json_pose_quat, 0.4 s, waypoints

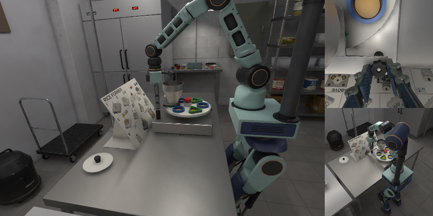R 491 -19 167, 0 0 -100, -28 96 0, 29. Base. Camera 257 839 502, 22 -90 -38, -98 -21 -6
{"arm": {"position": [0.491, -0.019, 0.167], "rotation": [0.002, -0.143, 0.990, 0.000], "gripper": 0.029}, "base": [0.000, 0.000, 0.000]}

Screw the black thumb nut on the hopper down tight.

{"arm": {"position": [0.490, -0.019, 0.168], "rotation": [0.002, -0.145, 0.989, 0.000], "gripper": 0.044}}
